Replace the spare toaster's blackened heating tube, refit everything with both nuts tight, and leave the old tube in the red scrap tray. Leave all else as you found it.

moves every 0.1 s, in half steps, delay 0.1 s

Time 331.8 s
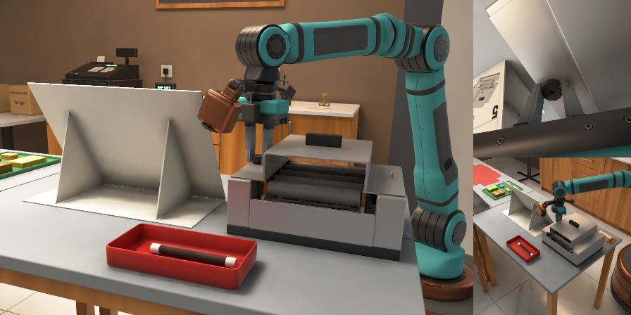C513 R512553468501600500579499438027

hold
R503498500500498500500
hold
hold
hold
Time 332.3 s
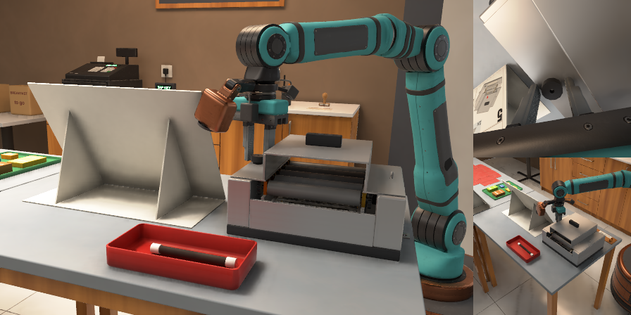C513 R512553468500600500576500435039

R501498502500456500500
R501498502500412500500
R501498502500380500500
R503496501500374500500
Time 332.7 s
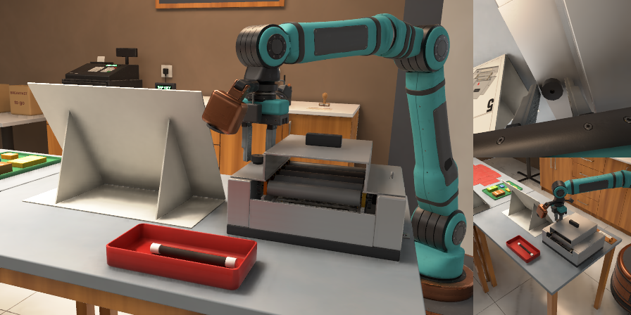C513 R512553468500600500592500462039

R502496499500374500500
R502496500500374500500
R502498500500374500500
R502498501501374498500
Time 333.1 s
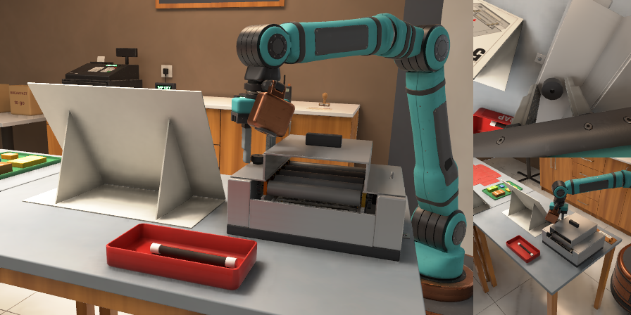C513 R512553468499600500592500538039

R502498501501374498500
R502498501501374498500
R501498502500374500500
R503496501500382500500
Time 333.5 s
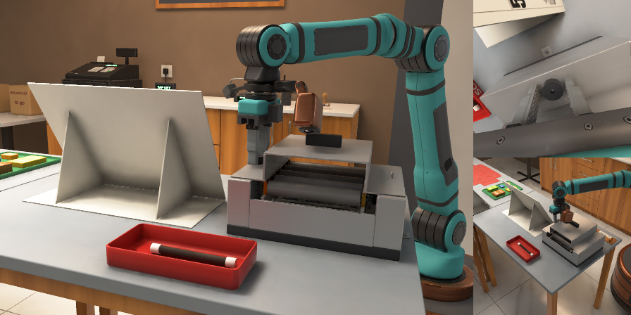C513 R512553468500600500538500592039

R502496501500418500500
R502496500500460500500
hold
R502498500500500500461
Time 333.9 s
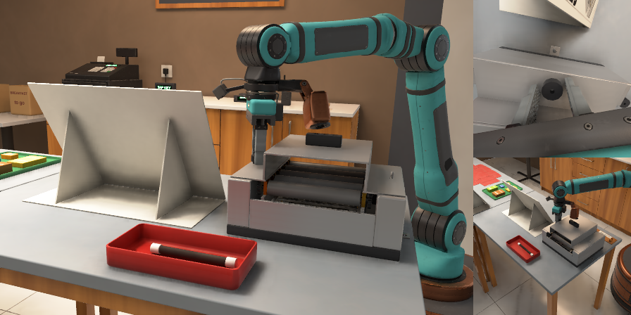C513 R512553468500600500493500600039

hold
hold
hold
R502498500500508500500
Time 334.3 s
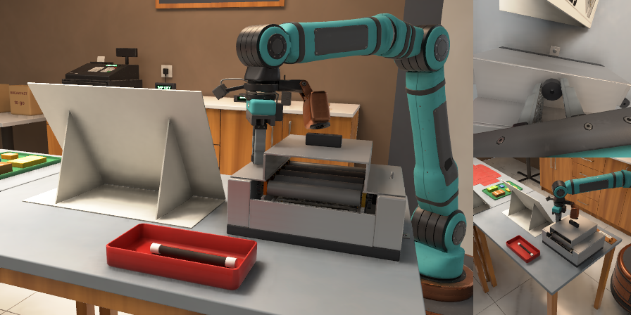C513 R512553468500600500493500600027

R502498500500544500500
R502498500500586500500
R502498500500616500500
R502498500500624500500
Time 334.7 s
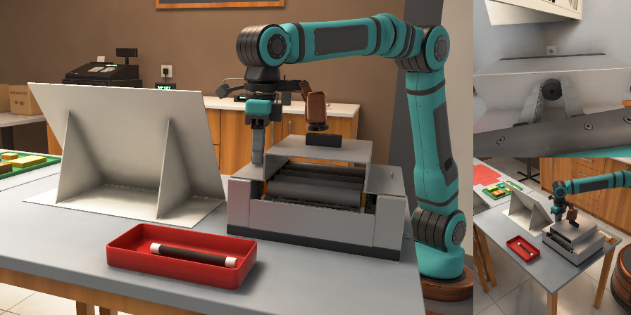C513 R512553468500600500525500597027

R502498499500626500500
R502498499500626500500
R501498499500626500500
R502498501500626500500
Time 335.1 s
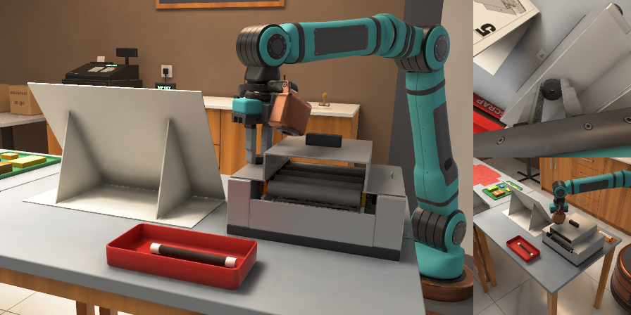C513 R512553468500600500586500551027

R502498501500626500500
R502498500500626500500
R502498500500626500500
R502498500500618500500
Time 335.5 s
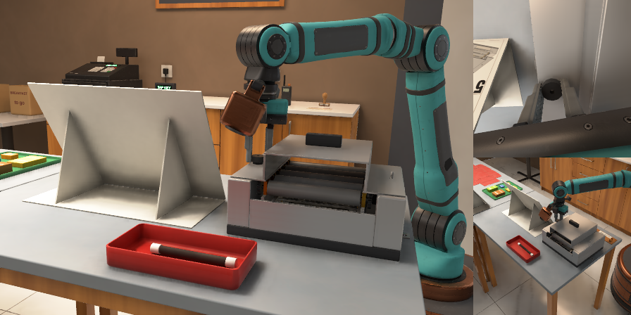C513 R512553468500600500597500475027

R502498499500582500500
R502498499500540500512
hold
hold
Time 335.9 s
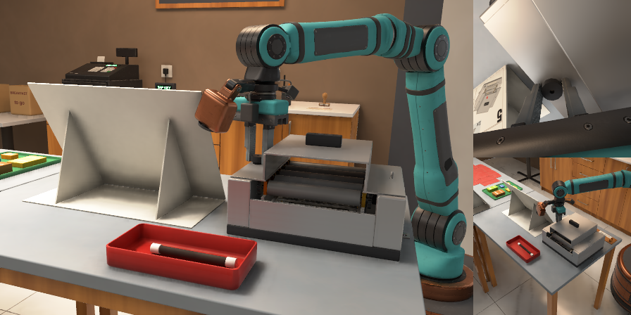C513 R512553468500600500575500434039

R501496502
R501496502500492500500
R501496502500456500500
R501498502500414500500
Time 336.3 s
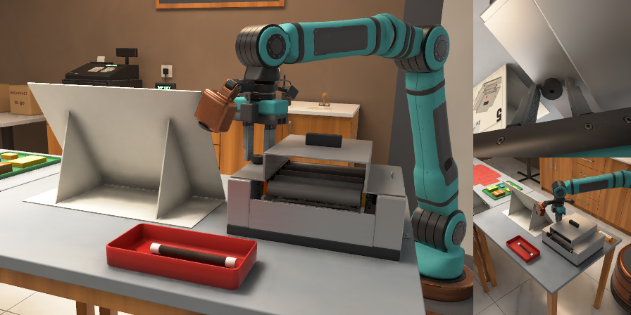C513 R512553468500600500577500437039

R503498500500384500500
R503498501500376500500
R502496501498374501500
R502496502498374500500
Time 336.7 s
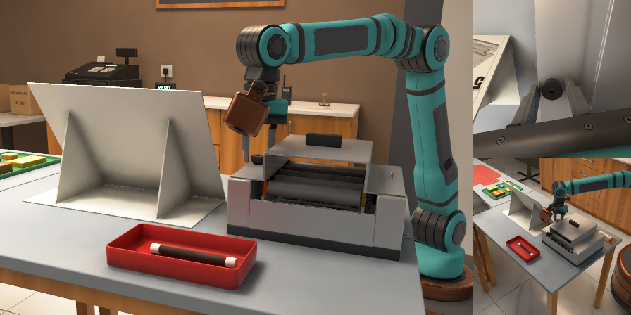C513 R512553468500600501600500500039

R502496502500374500500
R502498501500374500500
R500498500501374498500
R502498501501374498500
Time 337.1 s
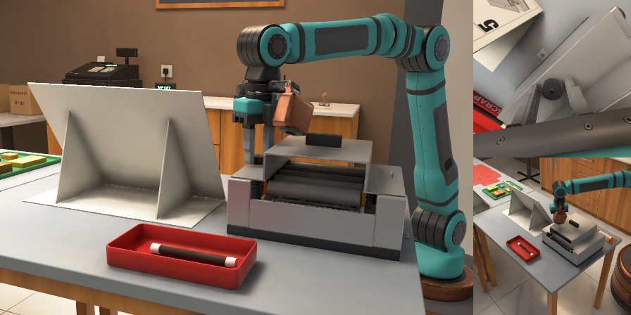C513 R512553468500600500571500571039

R501498502502374499500
R503498501500382500500
R502496499500418500500
R502496500500460500500
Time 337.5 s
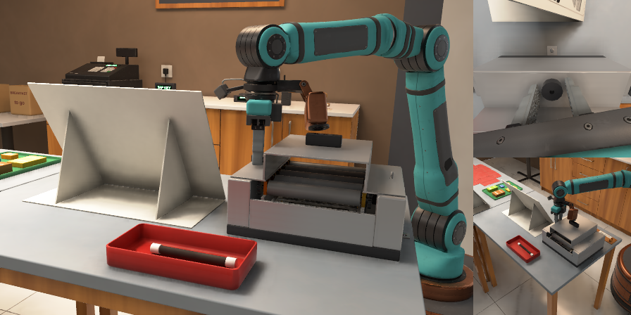C513 R512553468500600500502500600039

hold
R502498500500500500461
hold
hold
